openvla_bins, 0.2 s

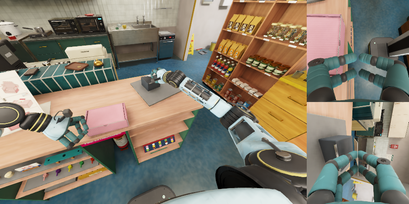R 7 -184 690, -50 -31 81, -19 -87 -46, 0, tips 19 -6 130, 19 6 131, -19 6 130, -19 -6 130. L -283 134 435, 55 46 70, 30 68 -67, 2, tips 19 9 109, 19 -9 109, -19 -10 109, -19 9 109. Base. Head -20 45. Camera 1386, 0 -71 -71

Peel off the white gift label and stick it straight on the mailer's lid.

104 149 108 129 132 133 1 128 128 128 128 128 128 128 128 128 128 128 128 121 108 150 128 128 128 6 128 128 128 128 128 128 128 128 128 128 128 128 128 128 128 128 128
